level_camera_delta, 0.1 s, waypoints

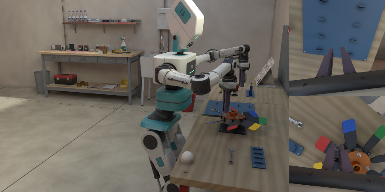R 454 498 1539, -1 100 0, -13 0 99, 12. L 697 463 2016, 1 100 0, 3 0 100, 22. Base. Camera 651, 0 26 97, 100 1 0

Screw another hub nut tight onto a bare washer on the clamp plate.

R520492574501459500488 L500501500500500500500 B500500500
